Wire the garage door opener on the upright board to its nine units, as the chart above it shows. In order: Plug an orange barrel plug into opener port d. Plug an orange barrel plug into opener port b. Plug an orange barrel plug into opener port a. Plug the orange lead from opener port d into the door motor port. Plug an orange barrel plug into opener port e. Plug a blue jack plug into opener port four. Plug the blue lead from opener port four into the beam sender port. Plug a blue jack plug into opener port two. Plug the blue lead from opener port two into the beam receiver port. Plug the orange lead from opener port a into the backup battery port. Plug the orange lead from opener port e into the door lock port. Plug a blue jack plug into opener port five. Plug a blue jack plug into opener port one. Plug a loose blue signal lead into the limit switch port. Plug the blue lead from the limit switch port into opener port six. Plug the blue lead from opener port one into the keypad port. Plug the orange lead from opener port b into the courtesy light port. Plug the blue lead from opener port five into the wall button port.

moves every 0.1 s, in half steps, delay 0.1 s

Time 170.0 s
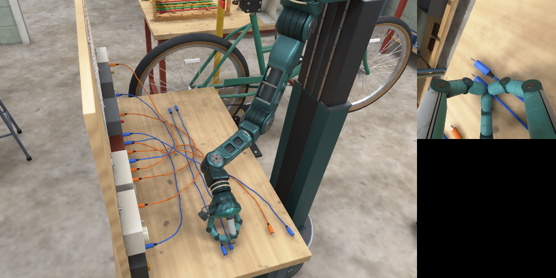C541 R525732399516584448475555580007t500488636i510506637m489506637e552686493

R502506499i494497496
Rt500504498i494496495m507496495
R501500502t500504498m508496494
R502494504i492496494m508495494
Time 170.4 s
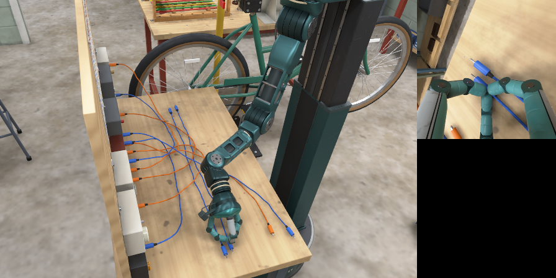C541 R524732399516584448475555580005t500490634i510506637m489506637e552686493

R500484504t500503499i492495494m509495493
R497474508t500503499i491495494m509495494
R497466512i490494493m509495493
R496462515t500503498m510494492
